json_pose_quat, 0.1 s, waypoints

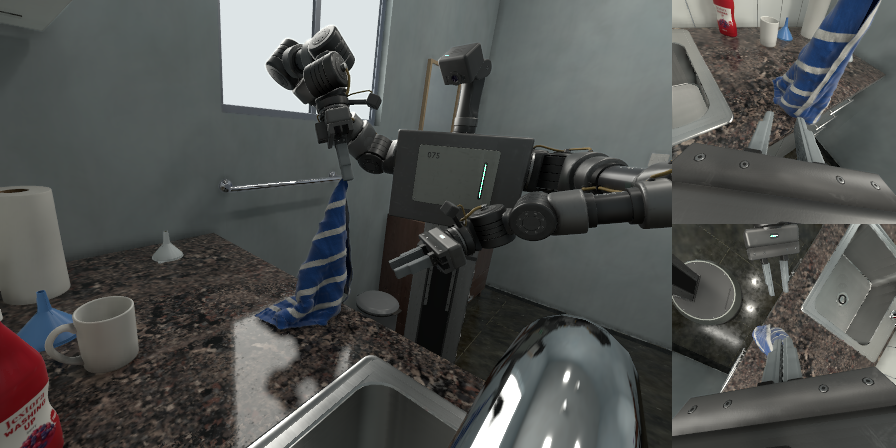R 495 -168 305, 14 37 -92, 83 46 31, 2. L 490 -39 128, 47 -75 -47, -85 -53 0, 30. Camera 1088 99 396, -86 -41 -29, -45 89 7
{"right": {"position": [0.495, -0.168, 0.305], "rotation": [0.029, -0.479, -0.854, -0.200], "gripper": 0.002}, "left": {"position": [0.490, -0.039, 0.128], "rotation": [0.250, 0.749, -0.415, 0.452], "gripper": 0.030}}

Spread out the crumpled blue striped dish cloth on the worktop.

{"right": {"rotation": [0.028, -0.481, -0.853, -0.200], "gripper": 0.000}, "left": {"rotation": [0.249, 0.749, -0.416, 0.451]}}
